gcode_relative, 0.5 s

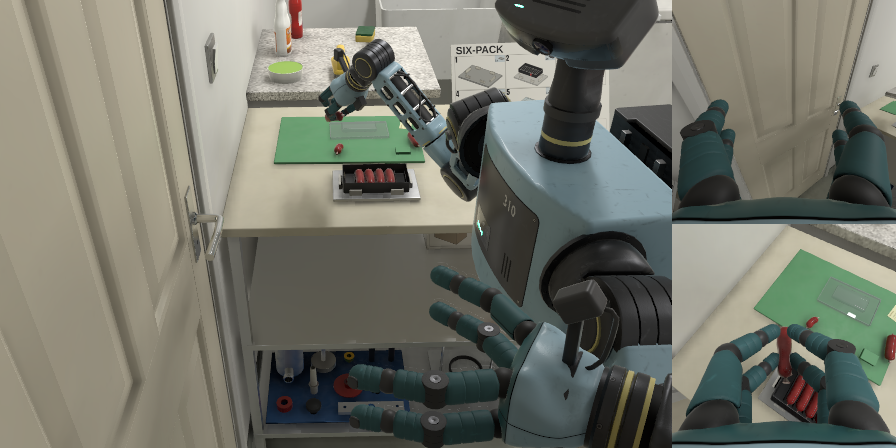R 256 -707 193, 30 -61 -74, -90 -44 -1, 6, tips 19 -11 131, 19 11 131, -19 12 131, -19 -11 132. L 327 338 473, 78 -62 -7, -62 -78 -5, 112, tips 19 66 131, 19 -66 131, -19 -66 131, -19 66 131. Base. Camera 422 668 817, -10 -82 -57, -99 13 -1

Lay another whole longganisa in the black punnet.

T1 G91 G1 X-17.8 Y41.6 Z-36.9 A4.5 B1.9 C-19.9 S6.1
